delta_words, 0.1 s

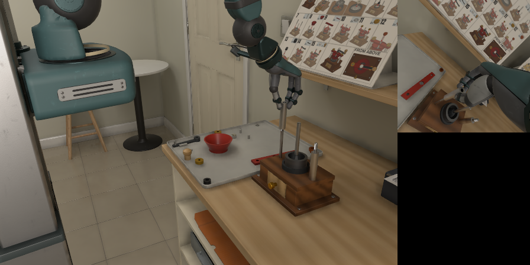R 218 291 835, 4 100 2, 92 -4 38, 9, tips 15 33 124, 24 58 125, 7 55 126. Base. Camera 525, -2 40 92, 100 4 0

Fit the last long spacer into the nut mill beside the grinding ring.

R down 15 away 1 tipaway 0 close 9t500509498i499495498m499495497 B500500500
